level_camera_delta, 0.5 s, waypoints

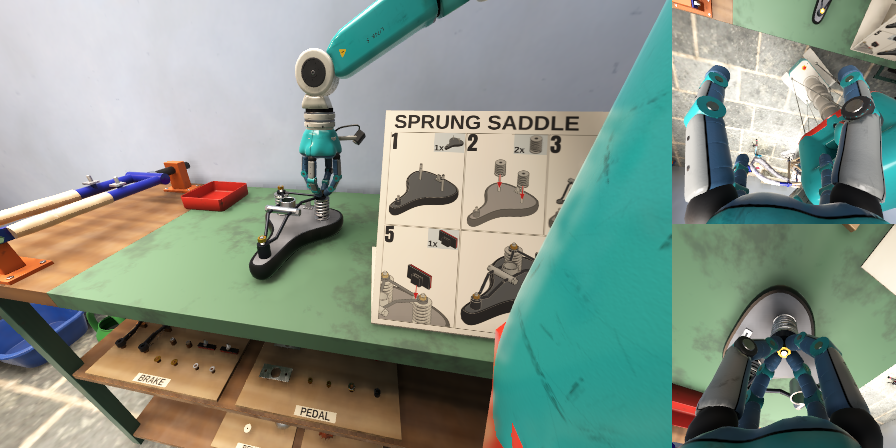R -32 172 474, 0 100 0, -40 0 -92, 9, tips 0 -11 123, 12 0 123, 0 12 123, -13 0 123. L -252 -249 142, 0 100 0, 66 0 75, 126, tips 0 73 123, 73 0 123, 0 -73 123, -73 0 123. Base. Head -49 29. Camera 276, 0 48 88, 100 0 0

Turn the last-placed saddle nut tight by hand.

R499499500499603500498t500500500i500500500m500500500r500500500 L500500500 B500500500
